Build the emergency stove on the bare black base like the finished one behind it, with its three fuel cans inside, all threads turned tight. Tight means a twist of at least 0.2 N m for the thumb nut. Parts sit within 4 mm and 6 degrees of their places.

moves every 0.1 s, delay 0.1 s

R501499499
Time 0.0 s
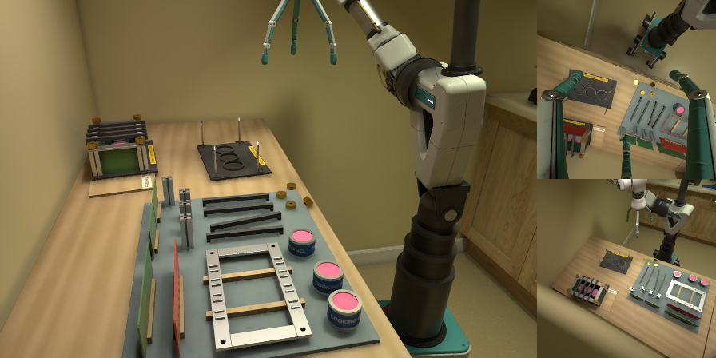C526 R519545518500600500504500400175t500404700i583548700m417548700e554497595

Rt500506500i495497500m505497500
R501497499t500512500i490494500m510494500
Rt500512500i490494500m510494500
Rt500511500i491495500m509495500
Rt500511500i490495500m510495500
Rt500511500i490495500m510495500
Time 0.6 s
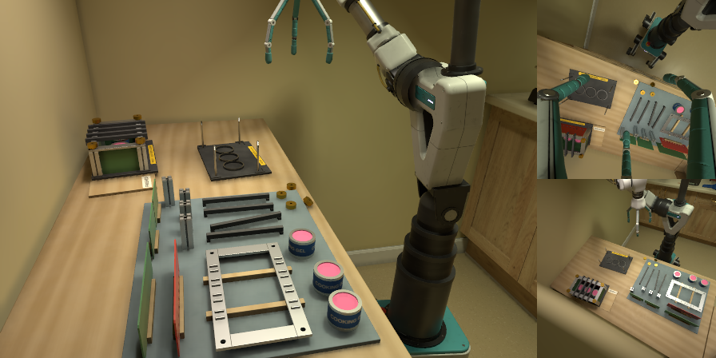C526 R519544518500600500504500400152t500418700i572541700m428541700e555497595

Rt500511500i491495500m509495500
R502499498t500511500i491494500m509494500
Rt500511500i491494500m509494500
Rt500511500i490494500m510494500
R502498498t500511500i490494500m510495500
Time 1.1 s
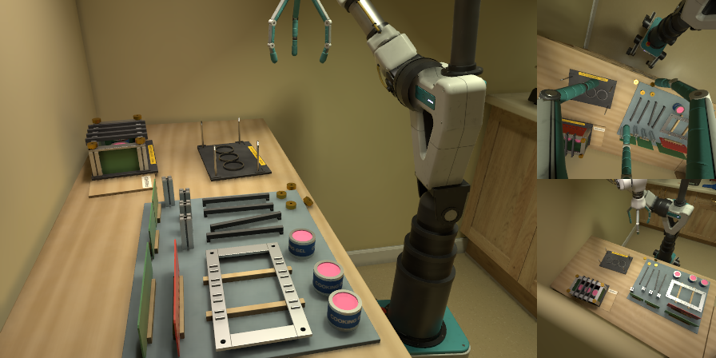C526 R519544518500600500504500400116t500436700i556532700m444532700e555497595

R503498497t500511500i490494500m510494500
Rt500511500i490494500m510494500
Rt500512500i490494500m510494500
Rt500512500i490494500m510494500
Rt500512500i489494500m510494500
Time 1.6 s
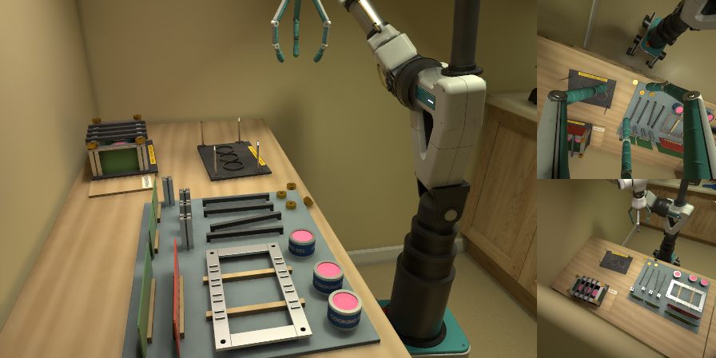C526 R519544518500600500504500400081t500454700i541523700m459524700e555497595

Rt500512500i489494500m511494500
Rt500506500i489494500m511494500
Rt500506500i495497500m505497500
Rt500501500
Rt500509498i492496498m508496498
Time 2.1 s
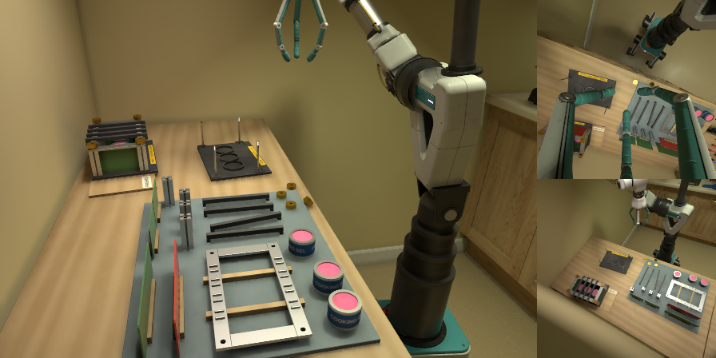C526 R519544518500600500504500400047t500469700i525515700m474515700e555497595

R502496499t500502499i497499499m503499499e508494501
R503491499i499500500m501500500e522478498
R503484499500500501500t500497501m497501501e534463494
R504476499e540453490
R503470499i501500500e540449487
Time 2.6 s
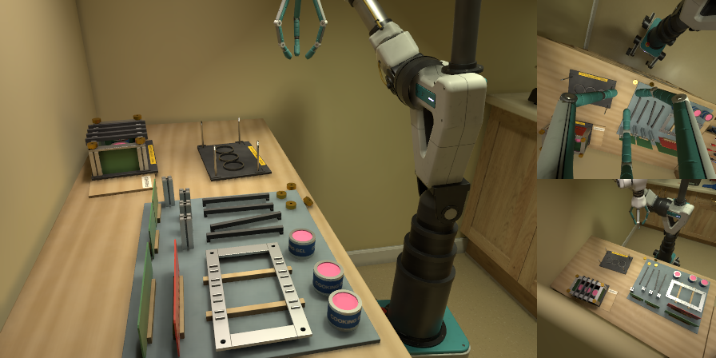C526 R519542518500600500504500400041t500473699i523514699m477514699e560491594

R502466499e537449485
R501467499e529454487
R501469499e519462492
R500471499e509469496
R500473499e503473499
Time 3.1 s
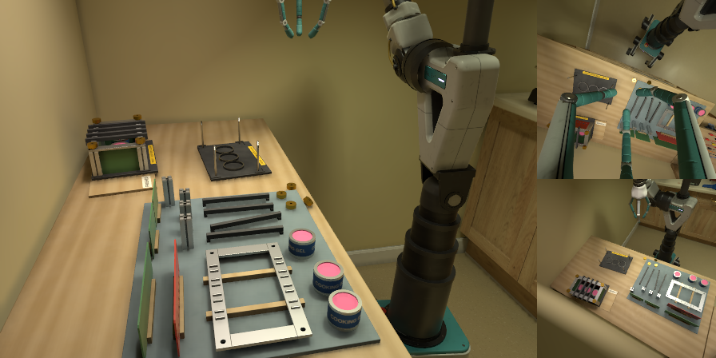C526 R520528518500600500504500400042t500472699i524514699m476514700e575468587

R500473499e500475501
R500472499e499476502
R500472499e499476502
R500473499e499476502
R501474499e499476502
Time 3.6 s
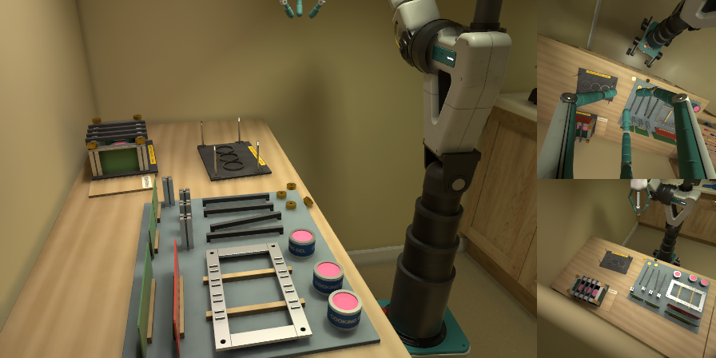C526 R520518518500600500504500400042t500472699i524514699m476514700e575459587

R501474498e498476502
R501473498e498476502
R501472498e498476502
R501473499e498476502
R501477499e498477503
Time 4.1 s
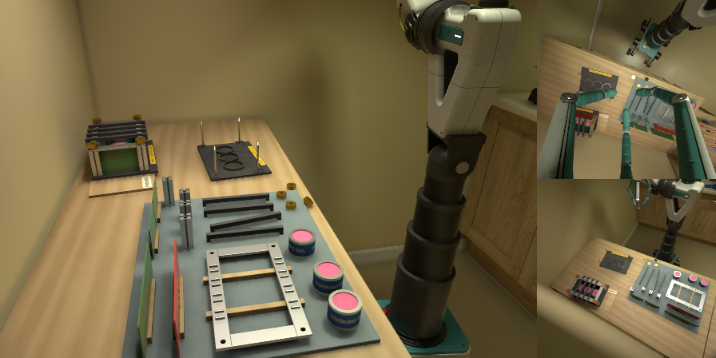C526 R519506518500600500504500400042t500472699i524514699m476514700e575446587

R500483499e498481504
hold
hold
hold
hold
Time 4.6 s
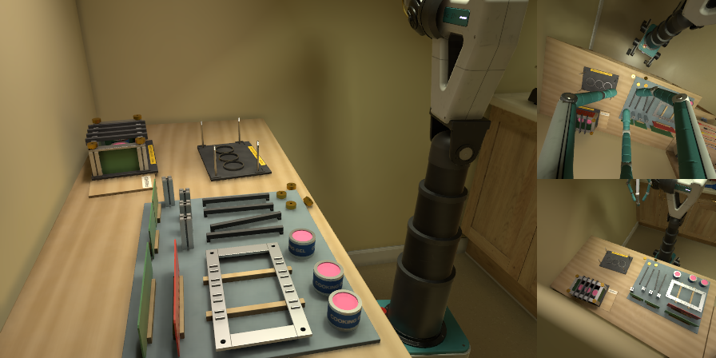C526 R519501518500600500504500400042t500472699i524514699m476514700e574441587

hold
B500503502
B501513508
B501526516
B501540523
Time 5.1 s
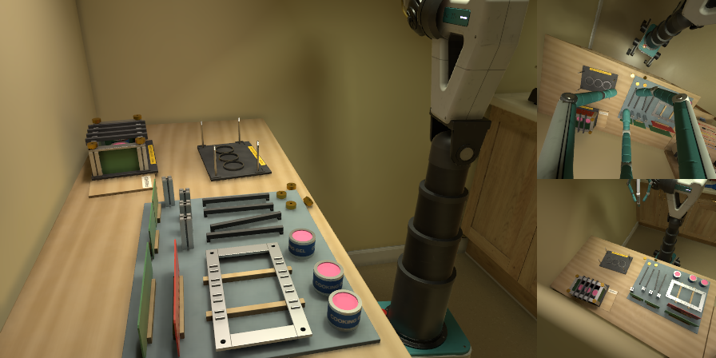C526 R518501513499600499506499400042t500472699i524514699m476514700e572441580

B501551530
B502559535
R503498492501500500500 B502562537
R502498499 B501561537
B501557536
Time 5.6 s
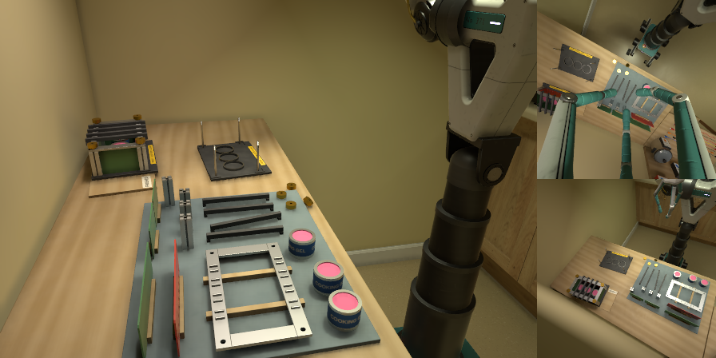C526 R518501469500600500518500402042t500472699i524514699m476514700e564440548

B501551533
B501542527
B501531520
B501518512
hold
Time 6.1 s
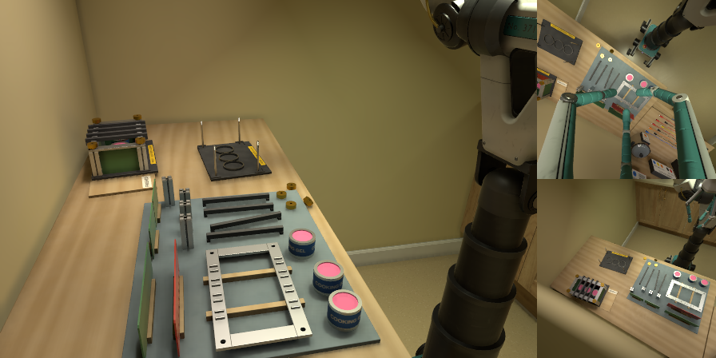C526 R522500435500600500528501404042t500472699i524514699m476514700e559441518

hold
hold
hold
hold
hold
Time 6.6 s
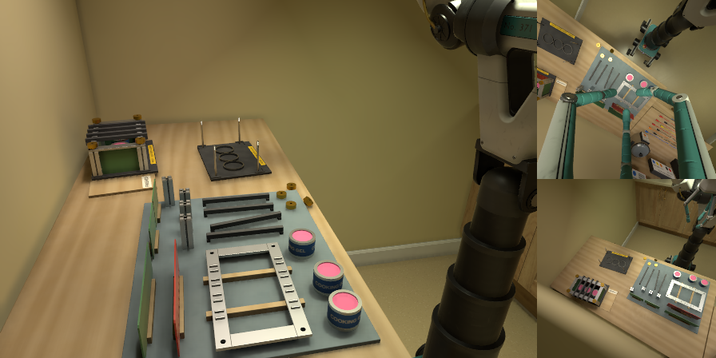C526 R521501439500600499528499404042t500472699i524514699m476514700e558441519

hold
hold
hold
R501499500
hold
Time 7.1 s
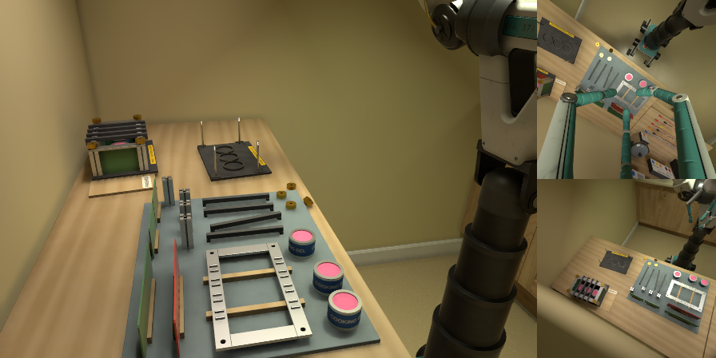C526 R522501436500600500528500404042t500472699i524514699m476514700e558441517

hold
hold
hold
R501499500
R499498502499499500500
R496498506497499500500
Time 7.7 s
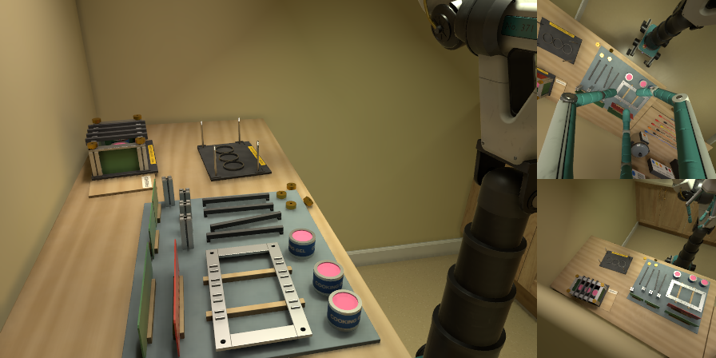C526 R521501437500600500528500404042t500472699i524514699m476514700e558441517

R493497510495498499500e503506516
R491497514494497499500e505508520
R489496517493496499500e506510524
R486497520491496500500e506513528
R483497524489495500500e506516533
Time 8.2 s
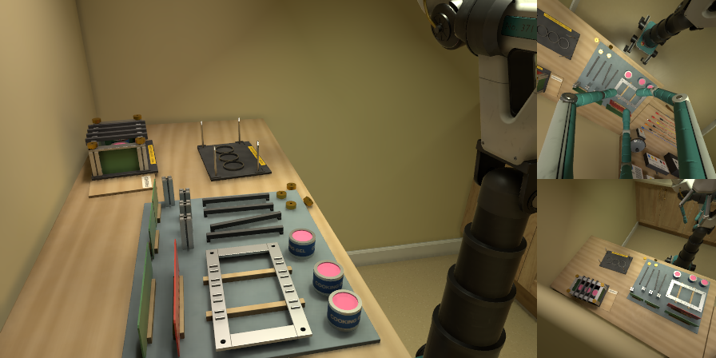C526 R518500441501600492531492405042t500472699i524514699m476514700e560443523

R481498528487494500500e507520536
R480499532486493501500e508524539
R478502535485493501500e509528541
R477504537483492502500e510532543
R476508539481491503500e511537545
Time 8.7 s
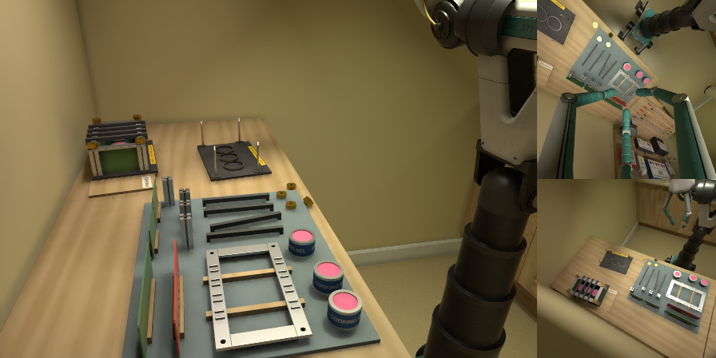C526 R508500455503595470541472413042t500472699i524514699m476514700e564454541

R476511540480490505500e511542545
R476516542479490506500e511548545
R476521541478490508500e510553543
R476526539477490509500e510558541
R476532536476489511500e508564538
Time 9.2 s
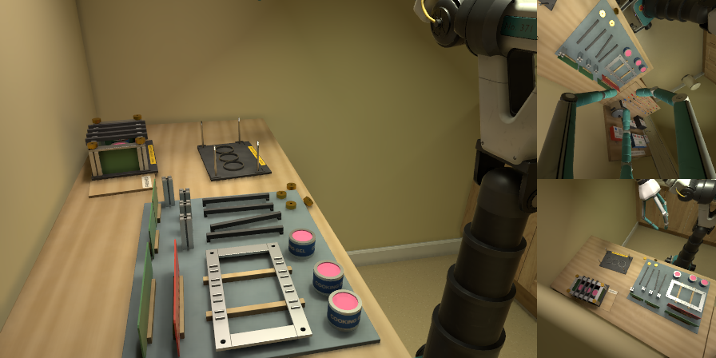C526 R497506470501582442556451433042t500472699i524514699m476514700e568473558

R477538532476489512500e507568534
R477544526475489514500e506574530
R478550519475490515500e503578524
R480554512476491516500e502580518
R482558505479493515500e498584511
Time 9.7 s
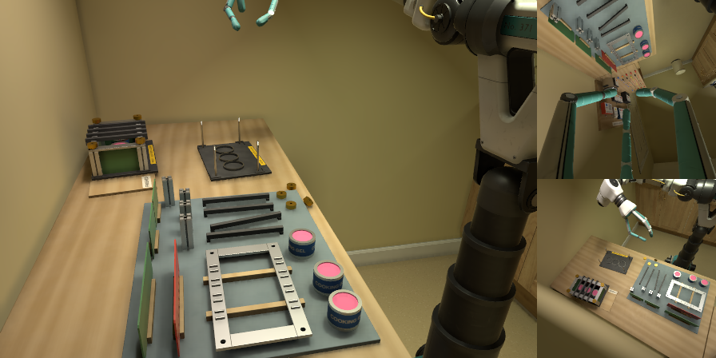C526 R487521480499558419572445459042t500472699i524514699m476514700e570496569

R485560496483495512500e495583503
R487562486486495509500e489585494
R489562474489494507500
R491562460493492504500
R493561450498491500500
